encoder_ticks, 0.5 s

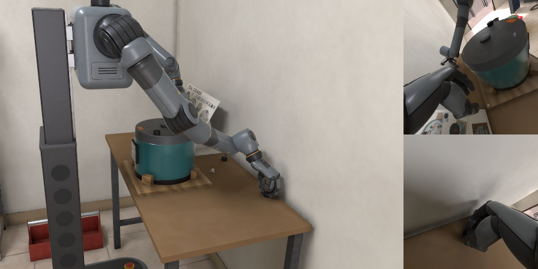R joints 32 14 -48 47 -4 -66 105, 621 -222 19, 0 0 -100, 57 -82 0, 19, tips 17 28 123, 25 63 125, 6 64 125, -13 40 61. L joints 56 91 -88 123 117 -31 -63, 409 249 201, 0 0 -100, -17 99 0, 29, tips 17 -24 123, 26 -70 125, 6 -69 124, -13 -40 67. Torso joints 765. Base. Camera -116 -1300 682, 36 87 -33, 93 -37 5
2408,2206,1498,2578,2006,1296,3245,19,17,28,123,25,63,125,6,64,125,-13,40,61,2688,3087,1048,3448,3378,1700,1334,29,17,-24,123,26,-70,125,6,-69,124,-13,-40,67,765,0,0,2048

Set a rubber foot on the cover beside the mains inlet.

2411,2203,1492,2564,2008,1305,3251,4,18,41,120,25,57,123,6,57,122,-13,41,57,2681,3081,1048,3442,3375,1705,1332,29,17,-24,123,26,-69,125,6,-69,124,-13,-40,67,783,0,0,2048
